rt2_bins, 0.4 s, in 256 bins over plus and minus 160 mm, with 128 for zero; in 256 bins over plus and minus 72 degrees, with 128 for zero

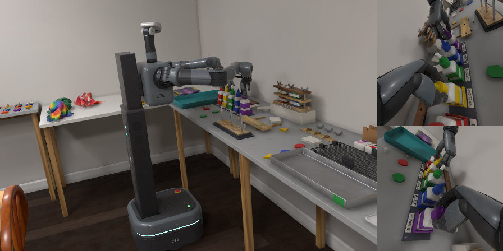R 607 -114 129, 1 0 -100, 41 91 0, 28, tips 16 24 123, 25 68 125, 6 68 125, -13 41 58. L 608 151 129, 0 0 -100, -50 87 0, 27, tips 17 -25 123, 25 -67 125, 6 -70 124, -13 -41 58. Base. Camera -482 -2172 669, 30 91 -29, 93 -34 -10

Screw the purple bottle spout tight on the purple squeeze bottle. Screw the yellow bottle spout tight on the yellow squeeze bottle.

0 128 128 128 128 128 128 221 128 128 128 128 128 128 128 128 128 128 128 128 128 128 129 128 128 126 223 129 125 127 128 129 127 128 130 128 128 127 127 128 128 128
